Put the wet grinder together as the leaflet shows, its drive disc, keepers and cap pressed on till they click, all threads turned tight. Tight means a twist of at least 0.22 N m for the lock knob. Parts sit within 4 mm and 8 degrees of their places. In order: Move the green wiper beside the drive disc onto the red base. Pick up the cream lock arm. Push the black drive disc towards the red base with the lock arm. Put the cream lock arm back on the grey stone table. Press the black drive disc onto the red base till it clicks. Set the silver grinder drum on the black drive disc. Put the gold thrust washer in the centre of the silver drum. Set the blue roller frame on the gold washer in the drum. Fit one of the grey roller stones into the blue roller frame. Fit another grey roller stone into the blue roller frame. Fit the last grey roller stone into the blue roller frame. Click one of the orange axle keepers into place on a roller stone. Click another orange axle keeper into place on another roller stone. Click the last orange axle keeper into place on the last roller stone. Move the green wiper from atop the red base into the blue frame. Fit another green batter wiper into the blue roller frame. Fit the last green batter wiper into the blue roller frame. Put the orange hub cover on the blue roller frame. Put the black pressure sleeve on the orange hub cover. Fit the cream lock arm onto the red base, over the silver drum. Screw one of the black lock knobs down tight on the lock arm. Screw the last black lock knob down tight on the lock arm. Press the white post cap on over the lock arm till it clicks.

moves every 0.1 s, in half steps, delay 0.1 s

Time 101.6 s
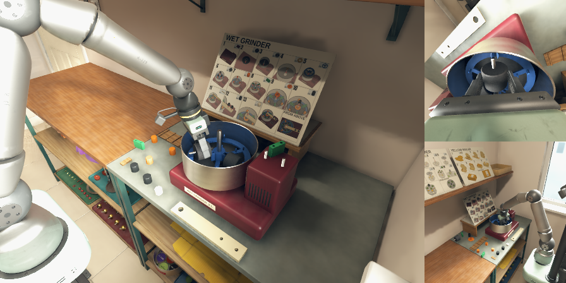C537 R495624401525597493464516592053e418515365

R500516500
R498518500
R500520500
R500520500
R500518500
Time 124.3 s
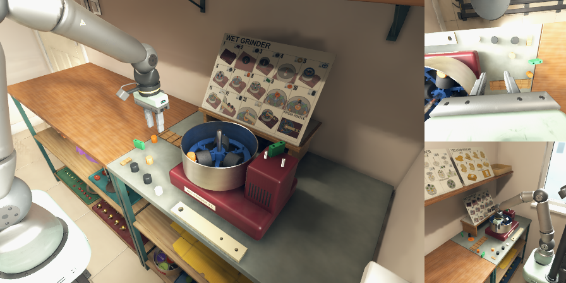C537 R454616422501600500419501559040e410510357

R451604538500456502500
R460610531500460502500
R472600522500466500500
R477586516502472500500
R483562511502480500500
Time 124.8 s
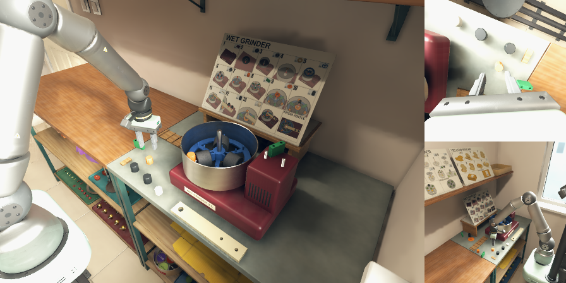C537 R442644431500600499403500524043e418518373

R491538509500488500500
R494518504500494500500
hold
hold
hold
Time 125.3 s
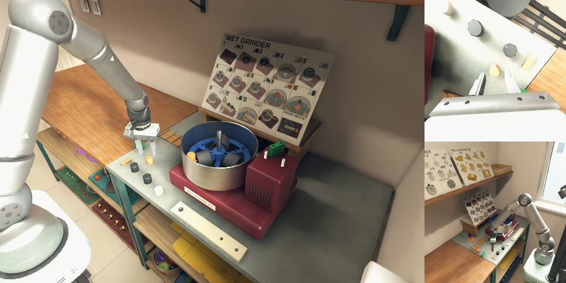C537 R440652433500600500401500516043e421522379

hold
R502512500
R502524500
R502534500
R500536498
R500534500
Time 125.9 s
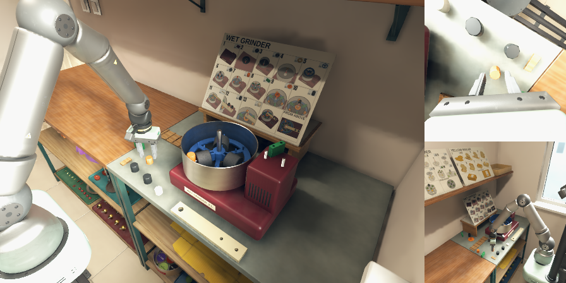C537 R440656433500600500401500516043e423525382

R500524500
R500512500
hold
R500500500
R500500500500500500460
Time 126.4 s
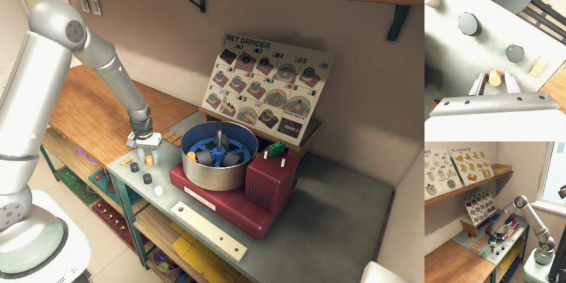C537 R440662433500600500401500516043e424528385

R500500500500500500460
R500500500500500500474
hold
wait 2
R500484500
R500462500
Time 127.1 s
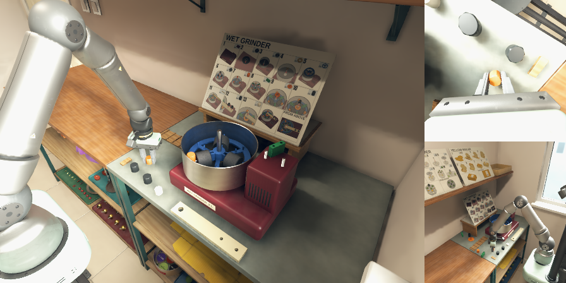C537 R440662433500600500401500516026e424528385

R500434500
R502412500
R506392500
R516384499
R538388497
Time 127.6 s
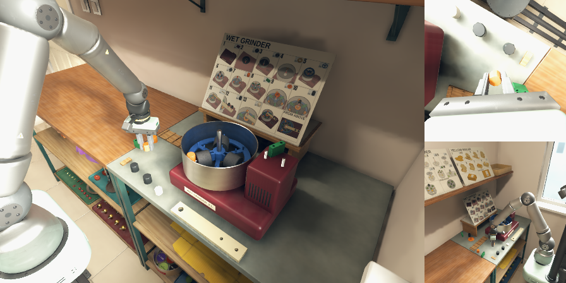C537 R441641433500600500401500516026e418518373

R560396497
R582412493
R597428486
R611452479
R618472474
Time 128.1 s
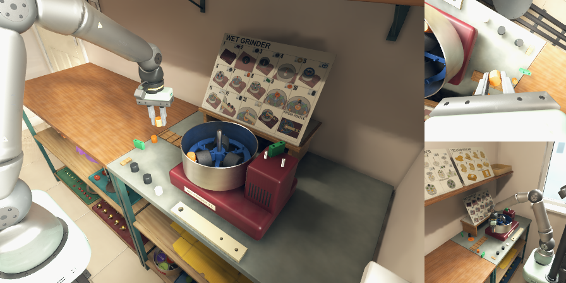C537 R459615431500600500401500516026e417513363

R622488472
R620500472
R621512480e571536510
R618524494
R601538510
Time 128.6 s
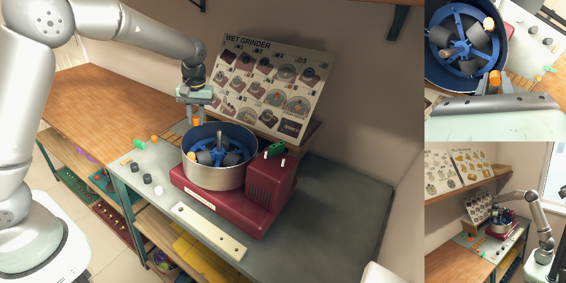C537 R492612424500600500401500516026e433520364

R576544524
R548538526
R526528522
R509512513
R502504506
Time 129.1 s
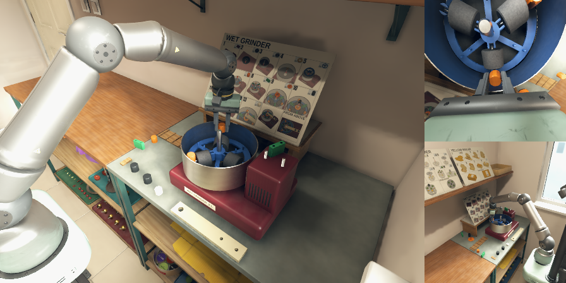C537 R511621428500600500401500516026e447533372

hold
hold
hold
R498508500
R498516500
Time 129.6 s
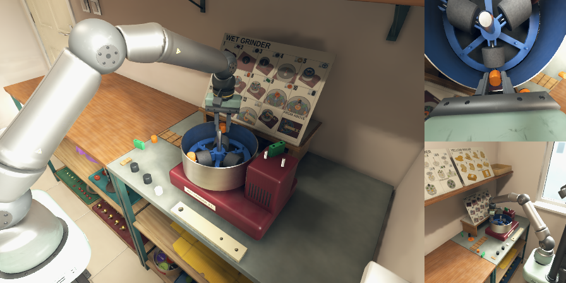C537 R511622429500600500401500516026e447534372

R500520500
R500518500
R500518500
R500518500
R500516500492500501500
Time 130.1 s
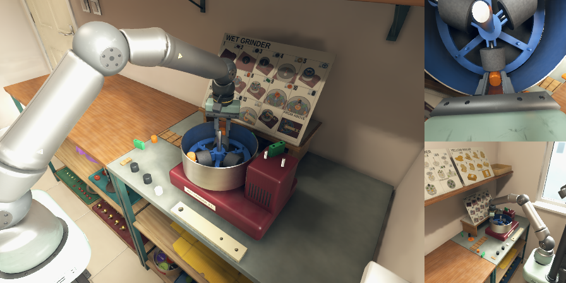C537 R511627429500600500401500516026e448535373

R500516500482500501500
R500520502480500504500
R500520502484500503500
R500528500
R500536500496500500500
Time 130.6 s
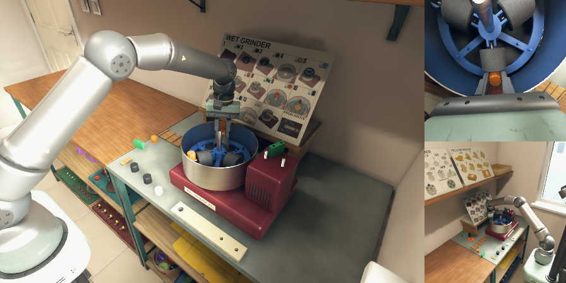C537 R511629429499599487401501516026e450541379

R500536500
R500532500
R500520498506500502500
R500506498514500501500
R500496500518500499500
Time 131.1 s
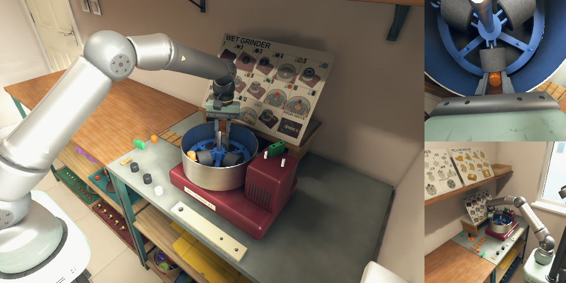C537 R511629429499599489401501516026e450541379

R500488500520500496500
R500488500514500499500
R500494500504500500500
R500498500
hold
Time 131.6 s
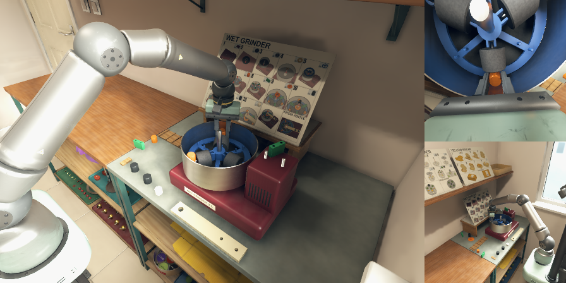C537 R511628429500600500401500516026e449535373

hold
hold
R500498500500500500511
hold
hold
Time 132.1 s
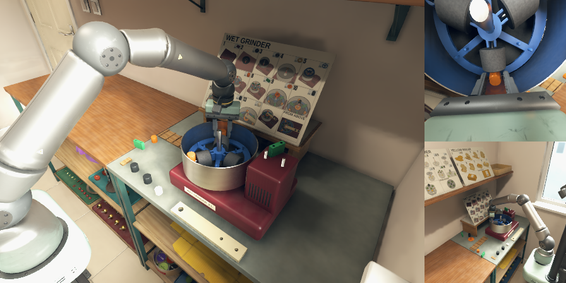C537 R511628429500600501401500516037e449535373

hold
R500494500
R500476500
R500456500
R498436498
R494430502
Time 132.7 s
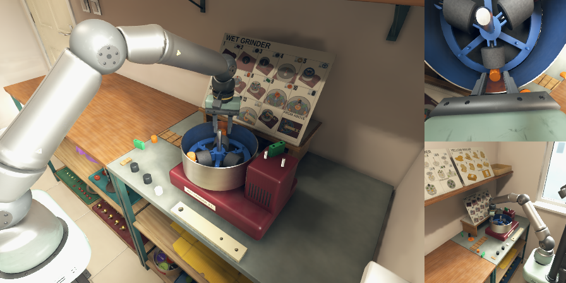C537 R511622429500600500401500516037e447534372

R481440510
R458462522
R427474538
R404484552498500500503
R392492557
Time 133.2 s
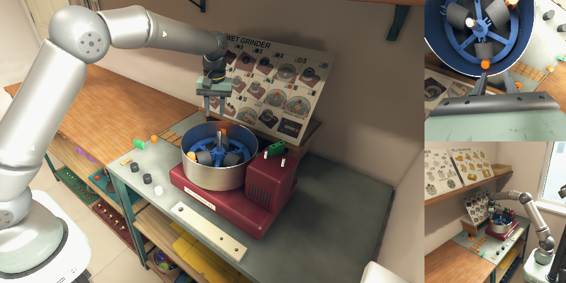C537 R502608434500600500401500516037e440528371

R388500559
R388508559
R390522559
R392540557
R398556553
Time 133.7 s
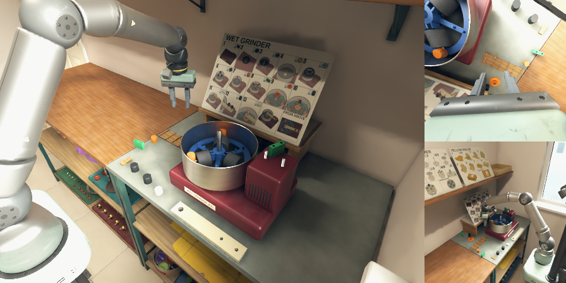C537 R471610450501600500401501516040e427523376

R412574547
R423590540502500502503
R433602536
R444606529500500500500
R456600524
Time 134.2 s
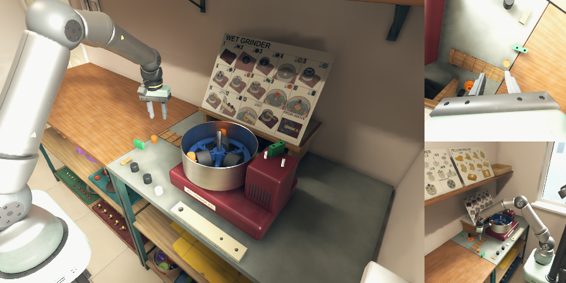C537 R447631463500600500401500516043e422528388

R465582519
R477556512
R487534507
R494514502
hold
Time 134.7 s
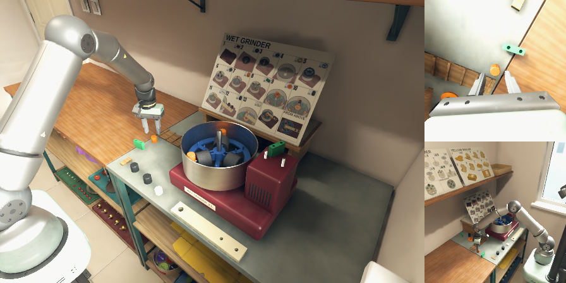C537 R439651467500600500401500516043e422537398

hold
hold
hold
R502512500
R502524500
R502534500
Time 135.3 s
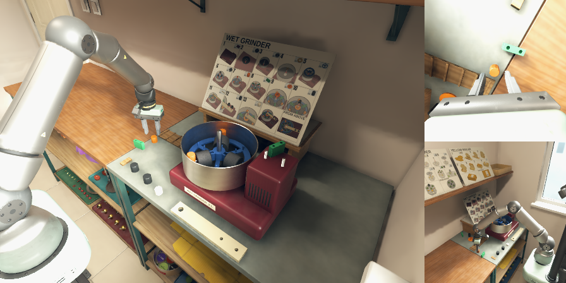C537 R438652467500600500401500516043e422538399

R502538498
R502534500
R500524500
R498512500
R500504500
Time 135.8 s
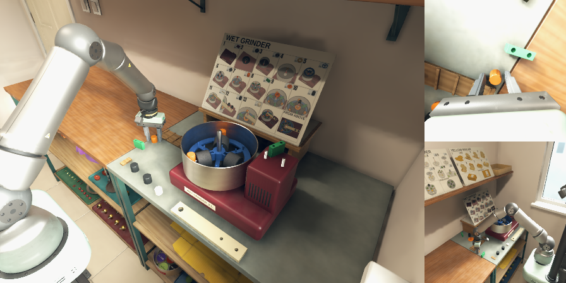C537 R439661467500600500401500516043e423542402

hold
R500500500500500500460
R500500500500500500460
R500500500500500500460
hold
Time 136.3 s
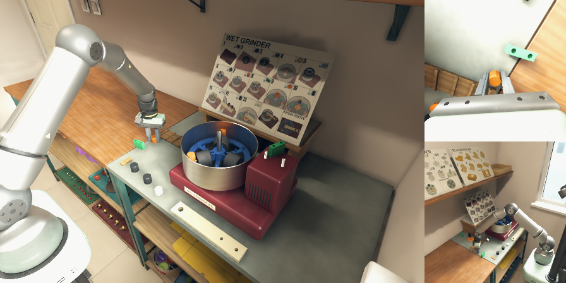C537 R439662467500600500401500516026e423542402

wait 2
R500482500500498500500
R500458500500496500500
R500430500500490500500
R502408498500484500500
R507390491500480500500
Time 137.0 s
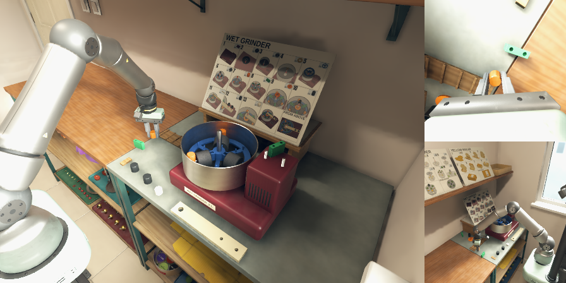C537 R439653467500600500401500512026e422538398

R519384482500478500500
R541394465498476500500
R562410445498476500500
R572424430500476502500
R574436418500478502500
